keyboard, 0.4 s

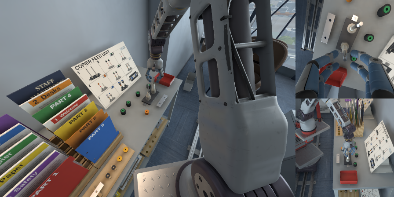R 42 445 589, 0 100 0, -99 0 14, 29, tips 18 -23 146, 18 23 147, -18 23 147, -18 -23 146. Head -9 47. Camera 574, 0 73 68, 100 0 0

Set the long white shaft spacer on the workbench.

> d1 f32 w1 x12 thumb 0 8 0 index 0 -5 0 middle 0 -5 0 ring 0 8 0
